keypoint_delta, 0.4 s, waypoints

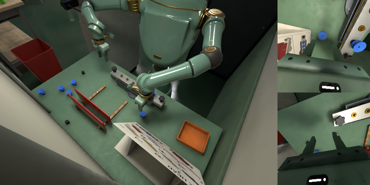R -226 627 735, -1 100 0, 75 0 -66, 56. L 45 683 397, 1 100 1, 62 -1 78, 56. Base. Camera 1657, 2 81 58, 100 -2 0

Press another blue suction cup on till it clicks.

R500500500 L498554498499502497499500497 B500500500
